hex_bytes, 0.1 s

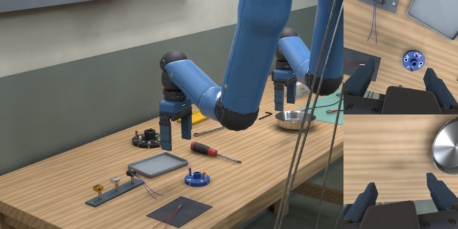R 372 549 1885, 0 100 0, 54 0 84, 94. L -3 545 1532, 0 100 0, 54 0 84, 94. Base. Camera 685, -1 29 96, 100 3 0

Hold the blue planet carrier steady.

86078481281183E78E0007DF81280A7FE82A872262800800800
